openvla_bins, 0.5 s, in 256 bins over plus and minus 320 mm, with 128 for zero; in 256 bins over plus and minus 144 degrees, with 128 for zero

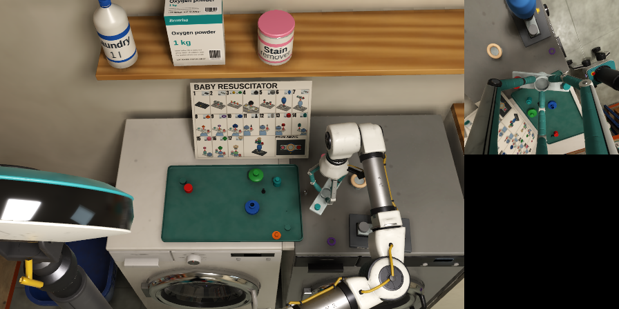R 290 115 1509, 3 53 84, -85 46 -26, 31, tips 0 -21 199, 19 12 199, -19 12 199. Base. Camera 1564, -4 -54 -84

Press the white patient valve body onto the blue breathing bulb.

177 127 105 128 132 134 24 128 128 128 128 128 128 128 128 128 128 128 128
